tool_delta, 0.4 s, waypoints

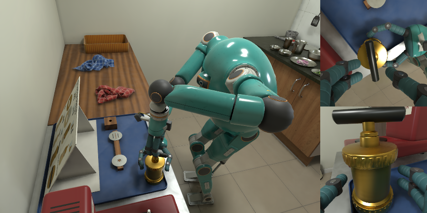R 20 678 522, -9 15 -98, -100 -1 9, 82, tips 0 -52 146, 12 47 147, -12 47 146. L 25 554 509, 1 100 1, 37 -2 93, 38, tips 0 28 145, 12 -29 146, -12 -26 146. Camera 737, 4 59 80, 100 -7 0

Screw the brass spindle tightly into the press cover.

R504498469502501500503t500501500i500503500m500503500 L477514456500500500502t500502500i500501500m500498500
